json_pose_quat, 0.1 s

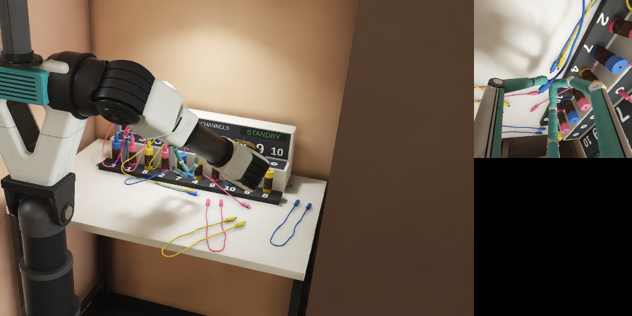R 528 -180 100, 31 -20 -93, 92 -16 34, 4, tips 0 -17 197, 3 2 197, -5 3 198. Base. Camera -886 -646 864, 88 19 -43, 25 -97 8
{"arm": {"position": [0.528, -0.180, 0.100], "rotation": [0.180, 0.761, 0.621, 0.056], "gripper": 0.004, "thumb": [0.000, -0.017, 0.197], "index": [0.003, 0.002, 0.197], "middle": [-0.005, 0.003, 0.198]}, "base": [0.000, 0.000, 0.000]}

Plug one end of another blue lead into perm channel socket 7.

{"arm": {"position": [0.551, -0.191, 0.151], "rotation": [0.236, 0.833, 0.436, 0.244], "gripper": 0.031, "thumb": [0.000, 0.007, 0.188], "index": [-0.025, -0.014, 0.181], "middle": [0.028, -0.016, 0.179]}}
